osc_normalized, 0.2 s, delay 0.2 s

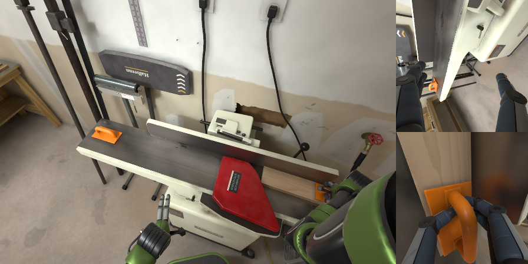R 326 -676 47, 46 -29 -84, 73 -42 54, 0, tips 0 -6 143, 12 11 147, -12 10 146. L 343 76 109, 76 -12 -64, -63 11 -77, 126, tips 0 75 145, 12 -74 147, -12 -74 147. Base. Camera 100 -12 948, 60 -11 -79, -18 -98 0

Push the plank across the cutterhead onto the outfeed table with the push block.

[0.062, 0.105, -0.003, 0.000, 0.000, 0.000, 0.44, 0.000, -0.010, -0.002, 0.000, 0.000, 0.000, 0.000, 0.000, 0.000, 0.000, 0.000, 0.000, 0.000, 0.000, 0.000, -1.00, 0.000, 0.000, 0.000, 0.000, 0.000, 0.000, 0.000, 0.000, 0.000, 0.000, 0.000, 0.000]
